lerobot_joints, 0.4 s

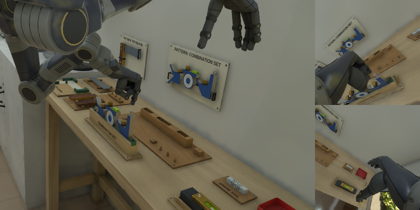R joints -27 106 55 109 -79 -113 -77, 412 -322 441, 0 0 -100, 100 0 0, 96, tips 15 -12 123, 21 106 124, 4 106 125, -13 107 122, -28 104 102. L joints 17 21 -71 121 -20 -98 50, 412 23 181, 21 0 -98, -98 -1 -21, 0, tips 21 -44 80, 17 -48 124, 6 -43 74, -10 -40 66, -22 -38 59. Torso joints 693. Base. Camera -96 -799 534, 56 75 -34, 82 -56 12
{"right_j1.pos": -27.0, "right_j2.pos": 106.4, "right_j3.pos": 54.6, "right_j4.pos": 109.1, "right_j5.pos": -79.2, "right_j6.pos": -112.7, "right_j7.pos": -77.1, "right_grip.pos": 100, "right_thumb_x.pos": 15.0, "right_thumb_y.pos": -12.1, "right_thumb_z.pos": 123.1, "right_index_x.pos": 21.1, "right_index_y.pos": 105.7, "right_index_z.pos": 124.2, "right_middle_x.pos": 4.0, "right_middle_y.pos": 106.3, "right_middle_z.pos": 125.3, "right_ring_x.pos": -12.5, "right_ring_y.pos": 106.7, "right_ring_z.pos": 121.6, "right_little_x.pos": -28.1, "right_little_y.pos": 104.4, "right_little_z.pos": 102.2, "left_j1.pos": 16.9, "left_j2.pos": 21.1, "left_j3.pos": -70.9, "left_j4.pos": 120.7, "left_j5.pos": -20.5, "left_j6.pos": -98.3, "left_j7.pos": 49.9, "left_grip.pos": 0, "left_thumb_x.pos": 21.2, "left_thumb_y.pos": -44.2, "left_thumb_z.pos": 80.4, "left_index_x.pos": 17.4, "left_index_y.pos": -47.6, "left_index_z.pos": 124.1, "left_middle_x.pos": 6.1, "left_middle_y.pos": -43.3, "left_middle_z.pos": 74.0, "left_ring_x.pos": -10.2, "left_ring_y.pos": -40.0, "left_ring_z.pos": 66.3, "left_little_x.pos": -22.3, "left_little_y.pos": -38.5, "left_little_z.pos": 59.3, "t1.pos": 692.9, "forward.pos": 0.0, "left.pos": 0.0, "turn_left.pos": 0.0}

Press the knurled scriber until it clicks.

{"right_j1.pos": -26.9, "right_j2.pos": 106.4, "right_j3.pos": 54.6, "right_j4.pos": 108.9, "right_j5.pos": -79.2, "right_j6.pos": -112.7, "right_j7.pos": -77.0, "right_grip.pos": 100, "right_thumb_x.pos": 14.9, "right_thumb_y.pos": -12.0, "right_thumb_z.pos": 123.1, "right_index_x.pos": 21.1, "right_index_y.pos": 105.6, "right_index_z.pos": 124.2, "right_middle_x.pos": 3.9, "right_middle_y.pos": 106.3, "right_middle_z.pos": 125.3, "right_ring_x.pos": -12.6, "right_ring_y.pos": 106.7, "right_ring_z.pos": 121.6, "right_little_x.pos": -28.1, "right_little_y.pos": 104.3, "right_little_z.pos": 102.2, "left_j1.pos": 16.1, "left_j2.pos": 21.5, "left_j3.pos": -70.6, "left_j4.pos": 120.4, "left_j5.pos": -20.3, "left_j6.pos": -98.6, "left_j7.pos": 50.3, "left_grip.pos": 0, "left_thumb_x.pos": 20.7, "left_thumb_y.pos": -44.6, "left_thumb_z.pos": 80.0, "left_index_x.pos": 17.1, "left_index_y.pos": -47.2, "left_index_z.pos": 124.6, "left_middle_x.pos": 6.0, "left_middle_y.pos": -43.3, "left_middle_z.pos": 74.0, "left_ring_x.pos": -10.3, "left_ring_y.pos": -39.6, "left_ring_z.pos": 66.1, "left_little_x.pos": -22.3, "left_little_y.pos": -38.5, "left_little_z.pos": 59.2, "t1.pos": 692.4, "forward.pos": 0.0, "left.pos": 0.0, "turn_left.pos": 0.0}
